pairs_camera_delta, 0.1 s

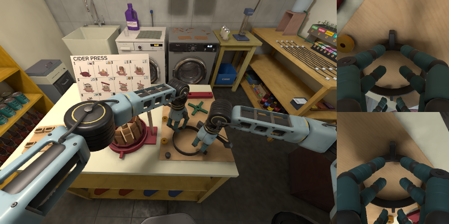R 149 143 578, -6 63 77, -69 53 -49, 21, tips 19 -18 131, 19 18 131, -19 19 131, -19 -19 131. L 49 72 643, 6 72 70, 69 -54 49, 21, tips 18 19 131, 19 -19 132, -19 -19 131, -19 18 131. Base. Head -6 48. Camera 1426, 0 -67 -74

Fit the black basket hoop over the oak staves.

R: position x=+0 y=+5 z=+6 grip=+1 thumb thumb_x=+0 thumb_y=+0 thumb_z=+0 index index_x=+0 index_y=+0 index_z=+0 middle middle_x=+0 middle_y=+0 middle_z=+0 ring ring_x=+0 ring_y=+0 ring_z=+0 | L: position x=-1 y=+6 z=+6 grip=+1 thumb thumb_x=+0 thumb_y=+0 thumb_z=+0 index index_x=+0 index_y=+0 index_z=+0 middle middle_x=+0 middle_y=+0 middle_z=+0 ring ring_x=+0 ring_y=+0 ring_z=+0 | base forward=+0 left=+0 turn_left=+0.0
